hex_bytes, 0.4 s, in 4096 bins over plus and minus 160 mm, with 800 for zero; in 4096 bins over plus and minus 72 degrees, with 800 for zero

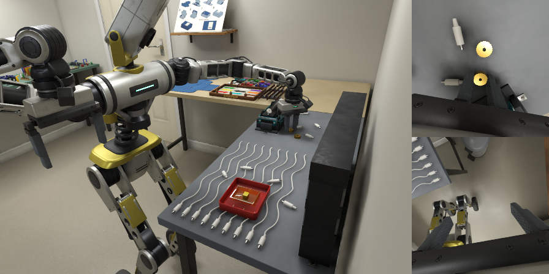R -289 252 483, 0 100 0, -63 0 -78, 110. L 327 490 1012, 0 100 0, -98 0 -18, 24. Base. Camera 510, -3 45 89, 100 7 0

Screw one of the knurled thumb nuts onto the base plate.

8008008008008008000007267D05678008006E5D2F800800800
